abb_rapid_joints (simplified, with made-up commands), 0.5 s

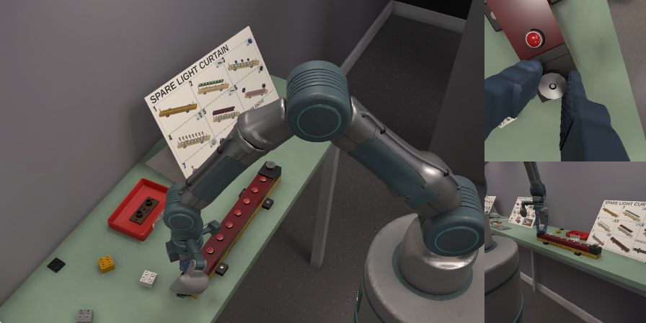R joints -23 39 106 0 36 -22, 525 206 66, -1 -1 -100, -71 71 0, 24. Torso joints 245. Base. Camera 75 899 1276, 30 -64 -71, -91 -42 0
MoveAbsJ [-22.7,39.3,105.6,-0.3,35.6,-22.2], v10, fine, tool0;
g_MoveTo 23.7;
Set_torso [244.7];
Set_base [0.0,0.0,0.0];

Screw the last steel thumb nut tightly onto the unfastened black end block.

MoveAbsJ [-22.6,40.3,103.6,-0.6,36.0,43.7], v30, fine, tool0;
g_MoveTo 0.0;
Set_base [0.0,-0.1,0.0];
